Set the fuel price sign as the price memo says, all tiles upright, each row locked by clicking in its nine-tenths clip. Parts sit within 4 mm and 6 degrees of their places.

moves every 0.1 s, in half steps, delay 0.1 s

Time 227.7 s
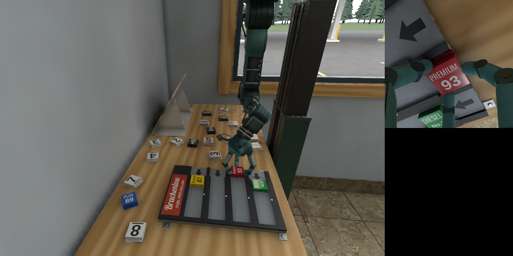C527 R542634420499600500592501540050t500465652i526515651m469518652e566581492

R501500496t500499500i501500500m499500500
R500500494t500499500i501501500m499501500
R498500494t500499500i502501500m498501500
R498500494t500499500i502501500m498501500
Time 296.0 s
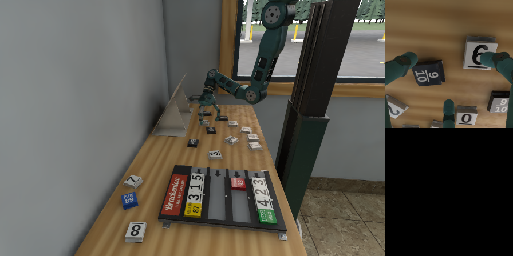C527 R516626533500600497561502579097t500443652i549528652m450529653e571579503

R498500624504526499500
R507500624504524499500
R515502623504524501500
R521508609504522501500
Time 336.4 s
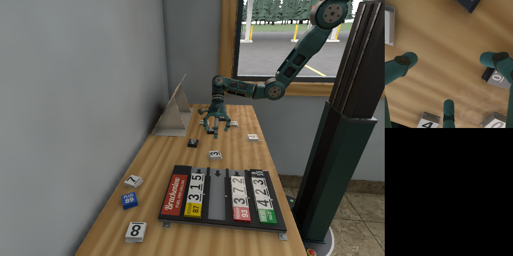C527 R526626494500600497521503598097t500443652i549528652m450529653e593572494

R485506614504540499500
R487516586504530499500
R490524557504520501500
R496518526503510501500
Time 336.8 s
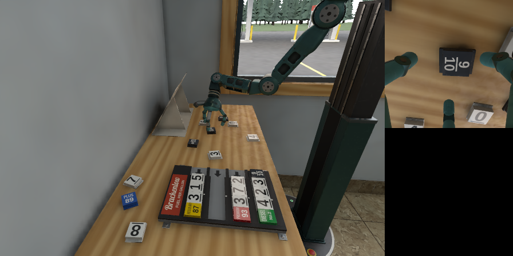C527 R524629513501600499543501590097t500443652i549528652m450529653e591569501

hold
hold
R502500499
R502502499t500503500i498499500m502499500
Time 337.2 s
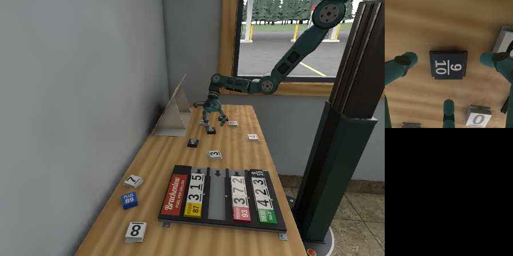C527 R523630515500600500545500589097t500443652i549528652m450529653e591569502

R502518499t500509500i493496500m507496500
R501532497t500512500i490494500m510494500
R499528498t500512500i490494500m510494500
R500518500t500512500i490494500m510494500
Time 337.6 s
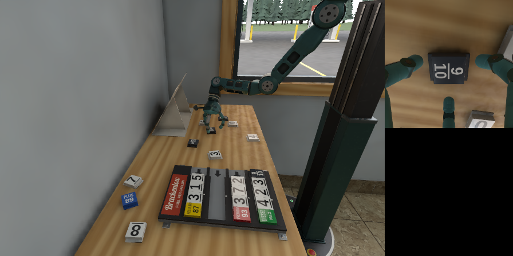C527 R524635515500600500545500589076t500455652i540523652m459524653e590569502

R500508500t500512500i490494500m510494500
R500502500t500512500i490494500m511494500
R500500500m511494500
Rt500499500i500500499m510494500
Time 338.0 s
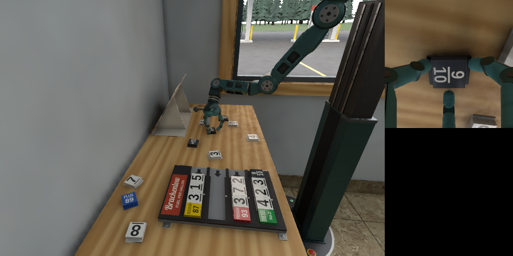C527 R524636515500600500545500589058t500464653i535520653m470517653e590569502

Rt500506498i492496497m503498498
Rt500511496i486492495m506496496
Rt500515495i481489494m510494494
hold
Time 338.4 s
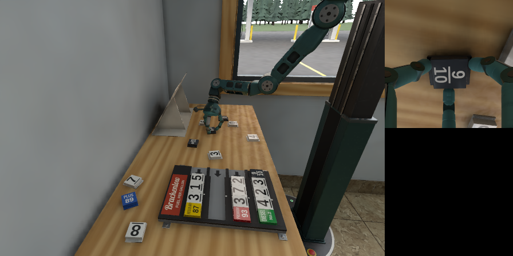C527 R524636515500600500545500589053t500464653i535520653m476514651e590569502

R499496498
R501474491500496500500
R504452478500490500500
R510448445500478500500
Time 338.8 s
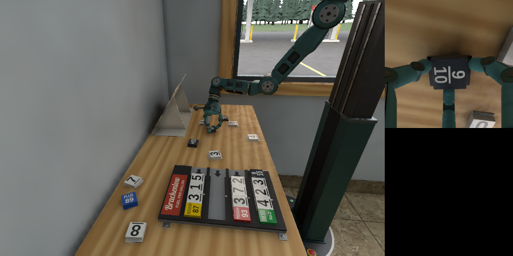C527 R524633513500600500543500590052t500464653i535520653m477513650e591569502

R517456411500464500500
R521476391499456498500
R523492384497452499500
R522500382497452499500
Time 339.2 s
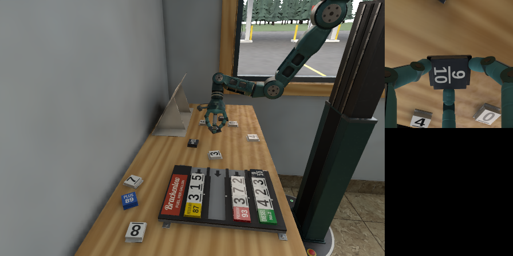C527 R528625490500600500511500599052t500464653i535520653m477513650e594573492

R520500383498452501500
R520498383498452501500
R522500382497452499500
R523500384497454499500
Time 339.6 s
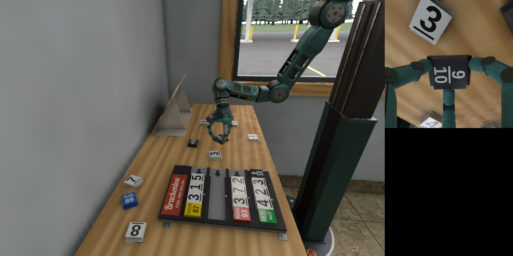C527 R532625467500600499479500598052t500464653i535520653m477513650e595573485

R521500385496454501500
R520498383496452501500
R523500384498452501500
R523502384498452501500
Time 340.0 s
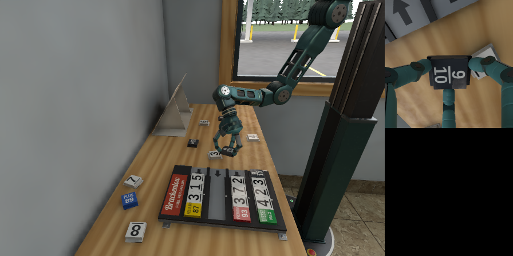C527 R538625438500600498442501581052t500464653i535520653m477513650e591571472

R520506389498456501500
R516518416498466501500
R511526446498478501500
R505518475498490501500
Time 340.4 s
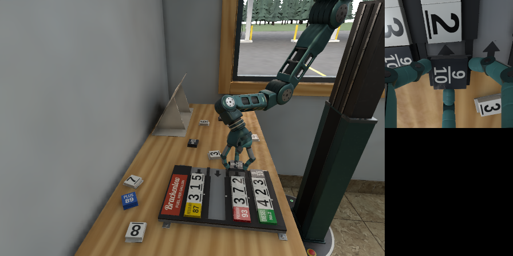C527 R542629419500600498422501563052t500464653i535520653m477513650e587566461

R500504494
hold
hold
R501510502494500500500
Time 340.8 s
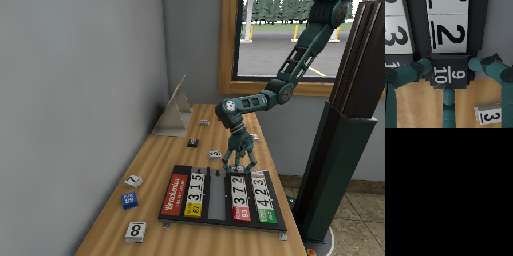C527 R542629418500600497422501562052t500464653i535520653m477513650e587566461

R501518502490500501500
R500518500
R499512498
R499508498
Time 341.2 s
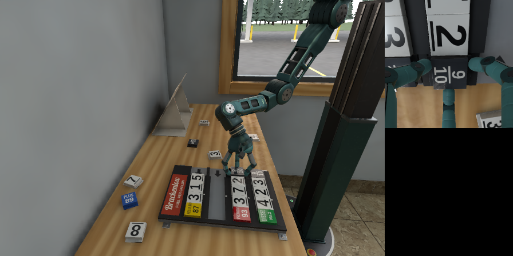C527 R542633418499600493422504562052t500464653i535520653m477513650e587566462

R502506499
R504504499
R506504498
R506504498
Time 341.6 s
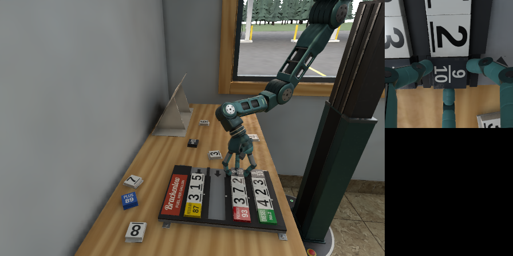C527 R542633418499600493422504562048t500466652i532518652m478513650e587566462

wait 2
R504504499t500507498i492496498m504497498
R502504499t500499500i499500500m501500500
R500502500i501500500m499500500
Rt500498500i501501500m499501500
R499498498t500498500i502501500m498501500
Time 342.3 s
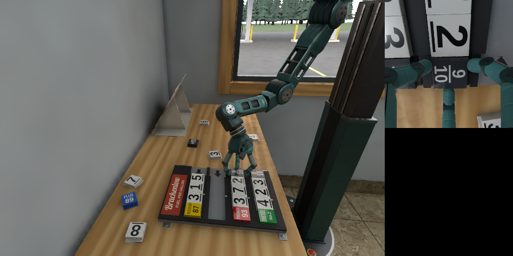C527 R542633418499600493422504562050t500465652i533519652m477513650e587567462

R499492498t500497500i502501500m497502500
R498476494496498501500t500494500i505503500m491505501
R496462489492494500500i504502500m490506502
R497466490486496502500i501501500m491505502
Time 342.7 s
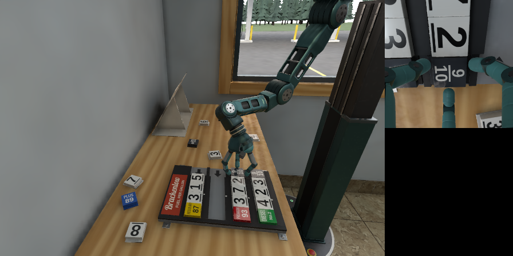C527 R542630417499600491421505561061t500460652i537521652m471517650e587567462

R496478489480498502500
R496492474482500501500
R495502456486500502500
R496510459492500500500m499501500
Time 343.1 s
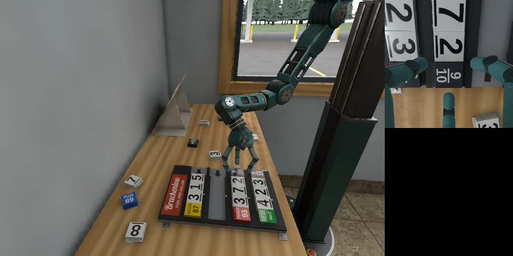C527 R541626412497598478420511559067t500458652i537521652m465520652e587567462

R497516476
R499520490
R502520499
R500520500
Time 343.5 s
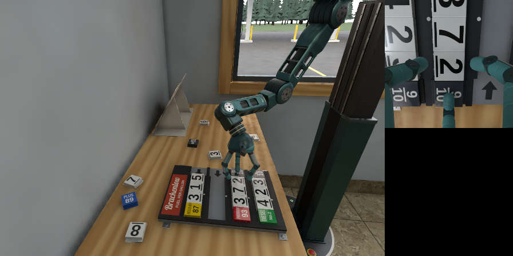C527 R540629407498597476420512559067t500458652i537521652m464521651e586565461

R501524497m498501502
R501522496m496502503
Rm495503504
Rm494503505
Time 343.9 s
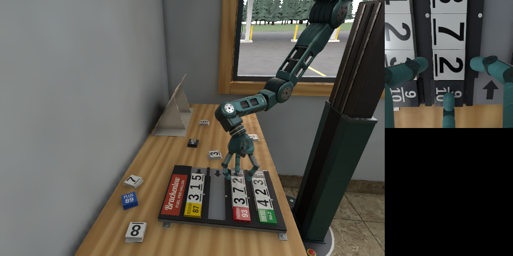C527 R540630408497597477420511559066t500458652i537521652m467519649e585565460

hold
R499516498494498502500t500497500i503501500m490506505
R500496506490496509500t500491500i507504500m483510504
R501474523485492519500t500486500i512507500m476514503
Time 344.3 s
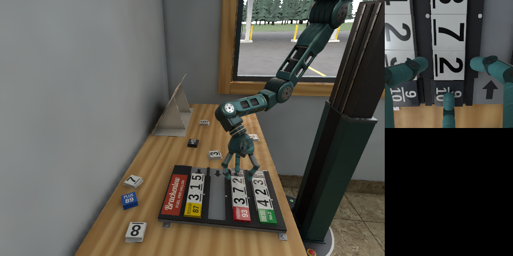C527 R540629408496597476419511558068t500456652i538522652m466520651e587566462

R504464561483480534500m474515500
R509466598484468549500m486508498
R513482617490464557500m502499498
R512496622500464563500m508495499
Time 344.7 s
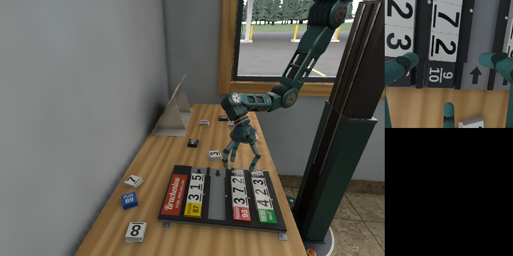C527 R540622422474589463410491543104t500444652i549528652m441534653e604577475

R511492618513466561500m508495500
R508484615524470557500
R506482613535472552500
R506482615543474545500
